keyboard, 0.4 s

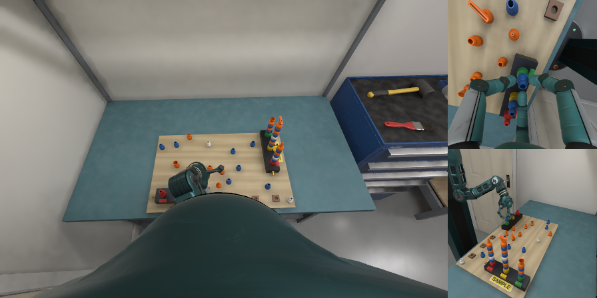R -97 726 253, 0 100 0, -19 0 -98, 28, tips 0 -22 151, 19 11 151, -19 11 151. Base. Camera 839, 0 86 51, 100 0 0

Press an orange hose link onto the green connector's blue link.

> d1 r8 w30 q7 z18 thumb 0 -2 1 index 1 0 1 middle -1 0 1
